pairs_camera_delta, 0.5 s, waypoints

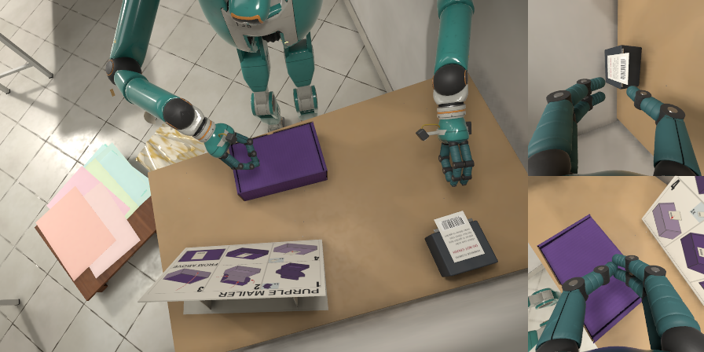R -30 -39 926, 73 46 50, -39 89 -25, 0, tips 0 -6 145, 12 3 146, -12 3 146. L 467 4 841, 14 97 18, 7 -19 98, 30, tips 0 24 146, 12 -23 147, -12 -23 147. Base. Camera 1022, -18 -31 -93

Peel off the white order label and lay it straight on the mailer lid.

R: position x=+1 y=+0 z=+0 thumb thumb_x=+0 thumb_y=+2 thumb_z=-1 index index_x=+0 index_y=-2 index_z=-1 middle middle_x=+0 middle_y=-1 middle_z=-1 | L: position x=+10 y=+64 z=+41 rotation rx=-14.2 ry=+1.5 rz=+3.6 grip=-1 thumb thumb_x=+0 thumb_y=+0 thumb_z=+0 index index_x=+0 index_y=+1 index_z=+0 middle middle_x=+0 middle_y=+0 middle_z=+1 | base forward=+0 left=+0 turn_left=+0.0
